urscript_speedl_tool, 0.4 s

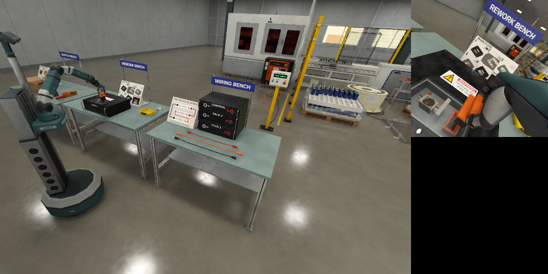R -1188 756 2081, -14 99 8, 45 -1 89, 29, tips 14 15 125, 14 75 125, 6 43 65. Base. Camera 1804, 3 53 85, 100 -6 0

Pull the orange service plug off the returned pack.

speedl(in_tool([-0.140, 0.146, -0.018, -0.02, 0.00, 0.24]), a=5)
rq_move(215)
set_thumb([0.000, 0.000, 0.000])
set_index([0.000, 0.000, 0.000])
set_middle([0.000, 0.003, -0.004])
set_base([0.000, 0.000, 0.000])
